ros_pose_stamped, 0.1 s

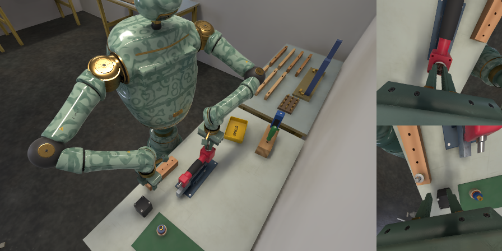R 299 -286 135, -1 0 -100, 98 17 -1, 36. L 342 27 178, 1 -1 -100, -98 -19 -1, 12. Base. Camera 682 -433 968, -48 45 -75, 67 74 2
right_pose: {position: {x: 0.2993, y: -0.2862, z: 0.1350}, orientation: {x: -0.643, y: -0.766, z: 0.004, w: 0.001}}
right_gripper: {position: 0.0362}
left_pose: {position: {x: 0.3422, y: 0.0266, z: 0.1783}, orientation: {x: 0.771, y: -0.637, z: 0.006, w: 0.000}}
left_gripper: {position: 0.0122}
base: {forward: 0.0000, left: 0.0000, turn_left: 0.000}

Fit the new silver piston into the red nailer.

right_pose: {position: {x: 0.2578, y: -0.2683, z: 0.1316}, orientation: {x: -0.639, y: -0.769, z: 0.007, w: 0.005}}
left_pose: {position: {x: 0.3418, y: 0.0265, z: 0.1783}, orientation: {x: 0.770, y: -0.638, z: 0.005, w: 0.001}}
left_gripper: {position: 0.0000}
base: {forward: 0.0002, left: -0.0002, turn_left: 0.000}
